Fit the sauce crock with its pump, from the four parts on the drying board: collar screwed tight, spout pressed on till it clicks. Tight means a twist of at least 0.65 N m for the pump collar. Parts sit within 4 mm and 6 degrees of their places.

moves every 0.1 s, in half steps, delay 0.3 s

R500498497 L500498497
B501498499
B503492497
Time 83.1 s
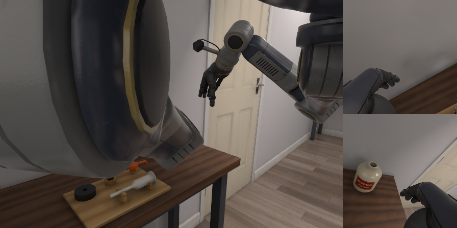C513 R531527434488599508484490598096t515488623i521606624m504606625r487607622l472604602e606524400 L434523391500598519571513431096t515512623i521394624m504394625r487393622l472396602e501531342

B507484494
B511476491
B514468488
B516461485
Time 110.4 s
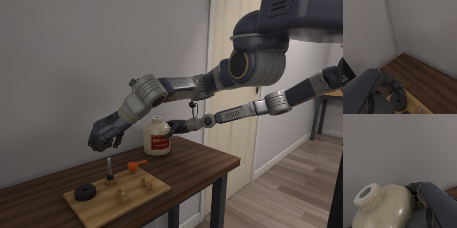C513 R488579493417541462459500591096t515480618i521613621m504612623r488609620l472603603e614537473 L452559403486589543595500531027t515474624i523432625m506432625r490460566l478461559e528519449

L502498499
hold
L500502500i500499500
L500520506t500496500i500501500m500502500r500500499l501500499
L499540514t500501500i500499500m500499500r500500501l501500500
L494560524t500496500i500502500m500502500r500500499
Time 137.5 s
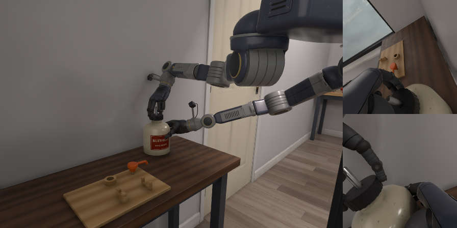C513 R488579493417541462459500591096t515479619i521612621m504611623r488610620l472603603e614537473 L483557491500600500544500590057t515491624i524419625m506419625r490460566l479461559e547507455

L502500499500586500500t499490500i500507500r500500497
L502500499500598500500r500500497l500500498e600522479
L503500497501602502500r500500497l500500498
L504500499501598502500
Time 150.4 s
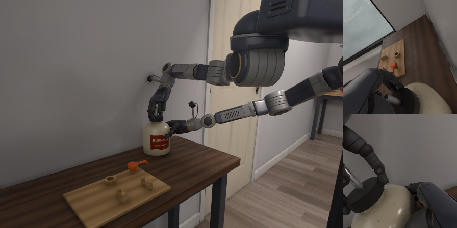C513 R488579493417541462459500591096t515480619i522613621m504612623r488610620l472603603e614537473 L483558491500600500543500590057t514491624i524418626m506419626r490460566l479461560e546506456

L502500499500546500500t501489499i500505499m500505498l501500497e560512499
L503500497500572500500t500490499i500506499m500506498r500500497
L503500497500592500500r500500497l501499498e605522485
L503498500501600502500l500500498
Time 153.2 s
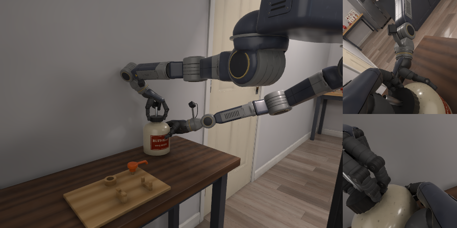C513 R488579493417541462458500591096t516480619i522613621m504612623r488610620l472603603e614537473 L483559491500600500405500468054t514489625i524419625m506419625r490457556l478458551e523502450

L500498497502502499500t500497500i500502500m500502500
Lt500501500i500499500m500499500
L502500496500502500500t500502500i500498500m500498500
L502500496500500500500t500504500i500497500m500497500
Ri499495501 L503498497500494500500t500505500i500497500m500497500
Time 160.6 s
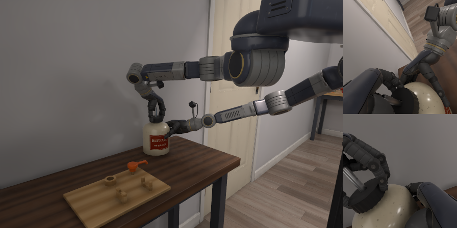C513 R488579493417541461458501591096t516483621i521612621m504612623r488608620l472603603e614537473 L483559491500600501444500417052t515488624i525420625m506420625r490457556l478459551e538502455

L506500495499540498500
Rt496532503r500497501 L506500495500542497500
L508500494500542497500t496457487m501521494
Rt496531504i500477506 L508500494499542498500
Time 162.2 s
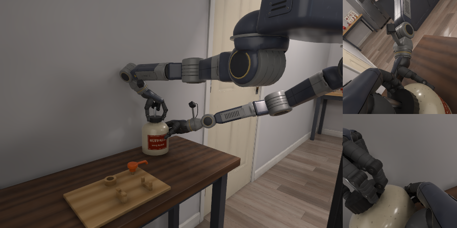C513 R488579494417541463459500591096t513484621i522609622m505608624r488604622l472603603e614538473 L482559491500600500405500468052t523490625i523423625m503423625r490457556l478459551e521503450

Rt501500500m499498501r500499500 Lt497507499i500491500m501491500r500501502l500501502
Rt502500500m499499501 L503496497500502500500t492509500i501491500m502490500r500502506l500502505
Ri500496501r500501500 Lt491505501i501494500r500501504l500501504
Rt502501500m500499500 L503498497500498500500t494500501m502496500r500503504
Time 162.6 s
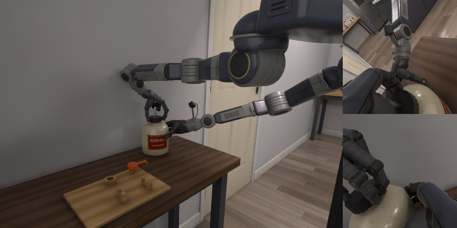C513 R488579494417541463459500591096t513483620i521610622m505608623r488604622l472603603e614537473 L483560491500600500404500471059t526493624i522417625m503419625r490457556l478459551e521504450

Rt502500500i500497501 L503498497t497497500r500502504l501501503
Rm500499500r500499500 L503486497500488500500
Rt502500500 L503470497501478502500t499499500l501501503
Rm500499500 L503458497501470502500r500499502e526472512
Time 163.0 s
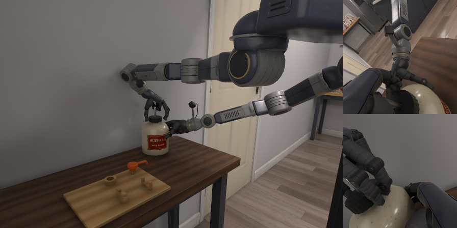C513 R488579494417541463459500591096t514482619i521610622m504609624r488606621l472603603e614537473 L483559491501600500404500470073t517499625i523410625m506410625r490460562l478460555e521504450

L503452497500464500500t499500500
Rt500502501 L503450497500462500500l500500501
Ri500497501 L502452496500462500500t499498500i500502500m500502500
L501460492500462500500t500495500i500506500m500505500
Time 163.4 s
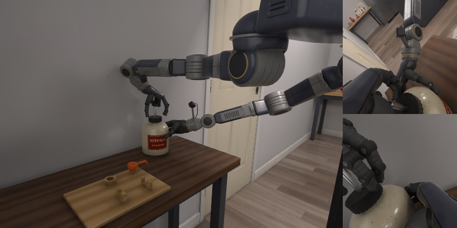C513 R488579494417541462459500591096t515482619i521610622m504609623r488605621l472603603e614537473 L483553491500600500411500454072t516497624i523410625m506410625r490460565l479461559e525500452

Rt500501500 L500468484500462500500t500495500
L496482477500462500500t500495500i500506500m500505500
L493492470500464500500t500495500i500505500m500505500e527490504
L492500462500464500500t500495500m500505500e524490503
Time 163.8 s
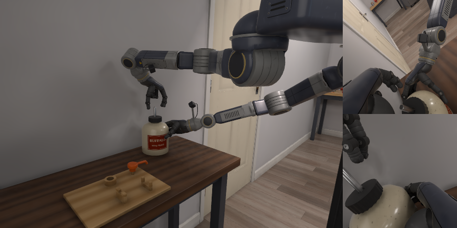C513 R488579494417541462459500591096t515482620i521610621m504609623r488605621l472603603e614537473 L483544490500600500429501430065t515494624i523414625m506413625r490460566l479461559e532495454

Ri500496502r500498501 L492506460500462500500t500498500i500501500m500501500
L492508457497462500500t500494500i500503500m500503499r500500498l500499498
Rm500498501 L490510457497462500500t499500500i501500500m500501500r499500500l500499500
Rt500502501r500499500 L490512457498462501500t500496500i500502500m500504500r500500499l500500499
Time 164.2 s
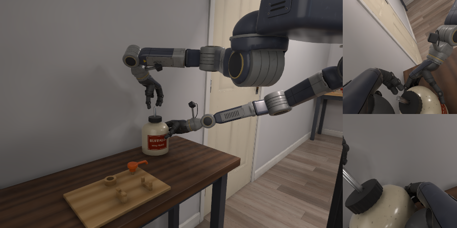C513 R488579493417541462459500591096t515482619i521610621m504609623r488605621l472603603e614537473 L481543483501600501452501412054t515488624i523419625m506419625r490460566l479461560e538492455

L491510458500464500500t500501500i500499500m500500501r500500501l500500501
L490508457500464500500m500499500e515504503
L490508457498462501500e514500501
L491510458498462501500e517502501
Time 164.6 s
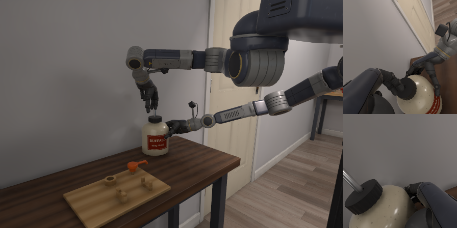C513 R488579494417541462459500591096t515482619i521610622m504609624r488605622l472603603e614537473 L478545474500600501479501402049t515485624i524421625m506421625r490460565l478461559e543494456

L491510458500462500500
L491512458500464500500
L491514458500464500500
L491514458499462498500
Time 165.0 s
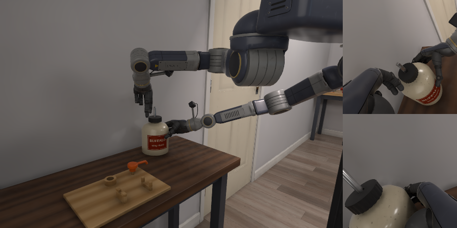C513 R488579493417541462459500591096t515483620i521610622m504609624r488605621l472603603e614537473 L475547465500600500508500400052t515486624i523420625m506419625r490460566l478461559e546494456

L491514458500462500500e513506500
Rt501501500 L491518458498462501500e514504501
L491518461498462501500
L491520461500462500500
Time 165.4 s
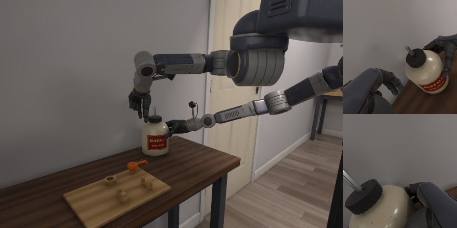C513 R488579493417541462459500591096t515483620i521610622m504609624r488605621l472603603e614537473 L473551456501600501536500407052t515486624i523420625m506419625r490460566l478461559e548496456

L492524460500464500500
L492526460498464501500
L491528461498462501500e513512500
L491530461500462500500
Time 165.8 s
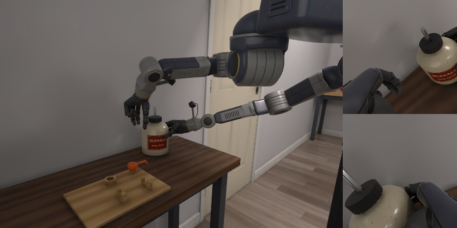C513 R488579493417541462459500591096t515483619i521610622m504609624r488605621l472603603e614537473 L470555447501600501561500421052t515486624i523420625m506419625r490460566l478461559e551498456

Rt500502501 L492532462500462500500
L492534462500462500500
L493534461500462500500
L492530462498466501500e504508499
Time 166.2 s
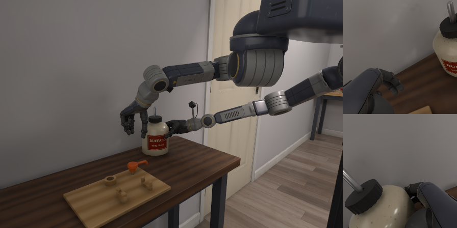C513 R488579493417541462459500591096t515483619i521610622m504609624r488605621l472603603e614537473 L468562439501600501581500442052t515486624i523420625m506419625r490460566l478461559e553501456

L493528467498470501500
Rr500499500 L496518480500480500500
L501506492500492500500
hold
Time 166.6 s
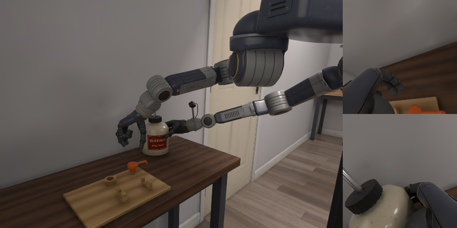C513 R488579493417541462459500591096t515483620i521610622m504609624r488605621l472603603e614537473 L466569431500600500594500466052t515486624i523420625m506419625r490460566l478461559e554504456

L502498499
Li500501500m500501500
L502514499
L503536497
L503552497498498501500
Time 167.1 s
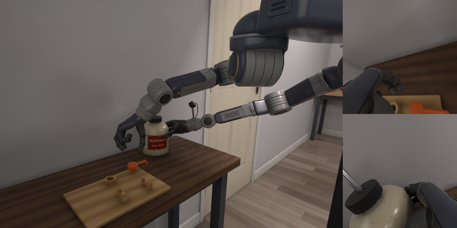C513 R488579493417541462459500591096t515483620i521610622m504609624r488604621l472603603e614537473 L465571429500600500596500472052t515486624i523420625m506419625r490460566l478461559e554505456

L503556497e505536493
L503550497e500530494
L502538499e498524494
L502522499
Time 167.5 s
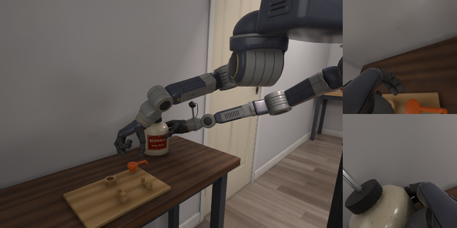C513 R488579493417541462459500591096t515483620i521610622m504609624r488604621l472603603e614537473 L465578429500600500596500472051t515486624i523420625m506420625r490460566l478461559e555510455

hold
hold
Lt500498500i500501500m500501500
Lt500495500i500505500m500505500
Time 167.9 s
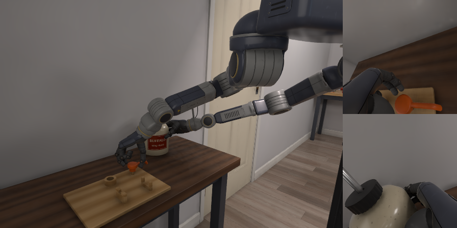C513 R488579493417541462459500591096t515483620i521610622m504609624r488604621l472603603e614537473 L465587429500600500596500473051t515486624i523421625m506420625r490460566l478461559e555516454

hold
Lt500495500i500505500m500505500
Lt500496500i500505500m500505500
Rr500498501 Lt500496500i500505500m500505500
Lt500496500i500504500m500505500
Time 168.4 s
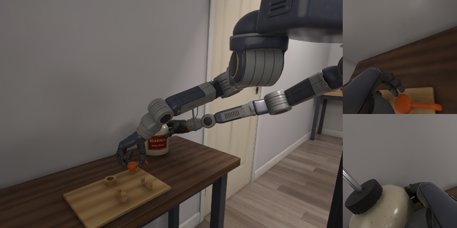C513 R488579493417541462459500591096t515483620i521610622m504609624r488604621l472603603e614537473 L465587429500600500596500473043t515483624i523424625m506424625r490460566l478461559e555516454

Rt501501500 Lt500496500i500504500m500505500
Rr500499500 Lt500496500i500505500m501500500
L503500497t500496499i500502499m500502499
Lt501489498i499504499m500505498r500500498l501500498
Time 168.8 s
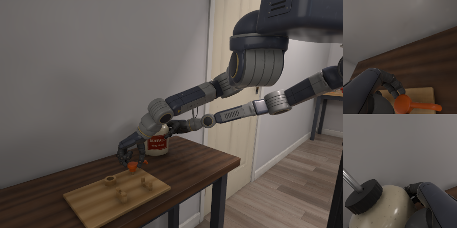C513 R488579493417541462459500591096t515483620i521610622m504609624r488604622l472603603e614537473 L465587429500600500596500473033t515478624i523430625m506430625r490460566l478461559e555516454

Rm500499500 Lt501483496i499507498m500509497r500500497
Li499508498l501500497
L502486499t501483496i499509498m500510497r500500497
L502468499500502500500r500500497l501500498
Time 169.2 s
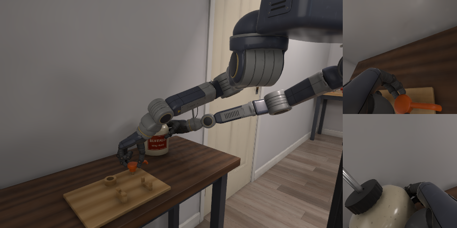C513 R488579493417541462459500591096t515483619i521610622m504609624r488604622l472603603e614537473 L465587429500600500596500473031t515477624i524431625m506430625r490460565l479461559e555516454

L502452499500512500500r500500497l500500498
L502442499500524500500m499509497r500500497l500500498e483482504
Rt500502500 L502438499500532500500e471482503
L502436499502536499500r500499497l500499498
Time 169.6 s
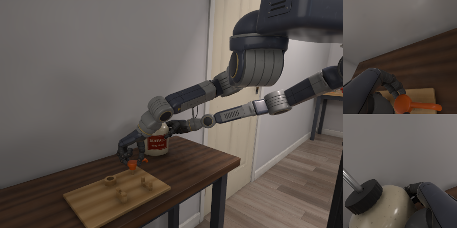C513 R488579493417541462459500591096t515483619i521610622m504609624r488604622l472603603e614537473 L465584429500600500596500472029t515476624i524431625m507431625r490460562l479461556e555514454

Rt500502501 L501440502502538499500
L502442506500538500500
Rt500501501 L506446513500536500500r499499499l500499499e472478500
L508448519502536499500e476474502
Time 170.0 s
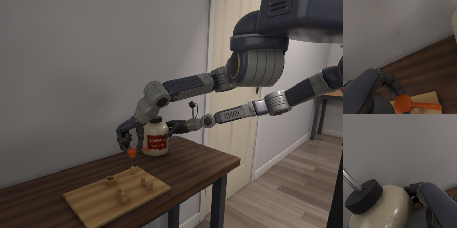C513 R488579493417541462459500591096t515483619i521610622m504609624r488604621l472603603e614537473 L466571430500600499587500451029t515476624i523432625m506431625r490460559l479460553e550511455

L509452526502536499500e479478500
L509456532500536500500r500499499l500499499e486484499
L511460538500538500500e489482499
L514464541502538499500e493482501
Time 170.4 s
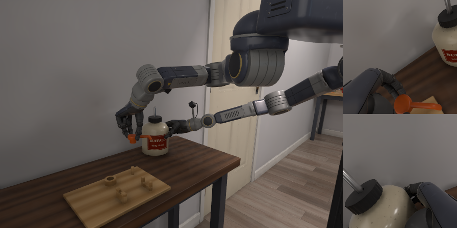C513 R488579493417541462459500591096t515483619i521610622m504609624r487604621l472603603e614537473 L466559433500600499570499429029t515476624i523432625m506431625r490459557l478459552e544506455

L515464545502536499500e498484501
L514466548500536500500e501484502
L516468550500538500500
Rt500502501i500495502m500498501l500499500 L516466550503538500500
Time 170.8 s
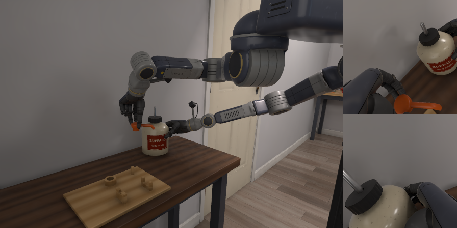C513 R488579493417541462459500591096t515483619i521610622m504609624r487604621l472603603e614537473 L468551441500600499547499412029t515476624i523432625m506431625r490458556l478458551e541502455

Rr501498500 L516466550502536499500
L516468550500536500500e500472500
L516470550500536500500e499456498
L516470550502536499500e497452497
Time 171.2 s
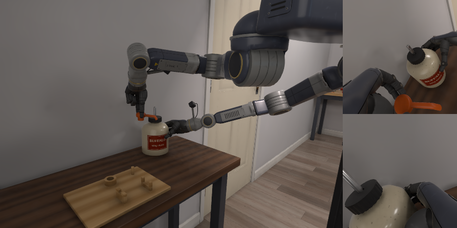C513 R488579493417541462459500591096t515483620i521610622m504609624r487604621l472602603e614537473 L471544452500600499520499402029t515476624i523432625m506431625r490458556l478458551e541499455

Ri500496501 L516474550502536499500e496454495
L515478552500536500500e493466495
L515482552500536500500e489484496
L515488552500536500500e485496497
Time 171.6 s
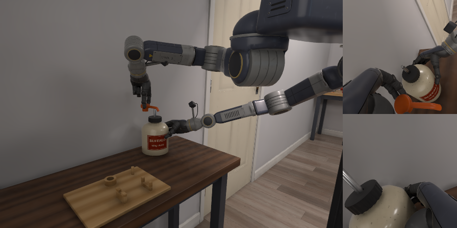C513 R488579494417541462459500591096t515483620i521610622m504608624r488603621l472602603e614537473 L474537464500600499493499400029t515476624i523432625m506431625r490458556l478458551e541491455

L515494552499536498500e482502497
L518500553499538498500e476506497
L515506552499536498500e471508496
L515508552499536498500e469508495
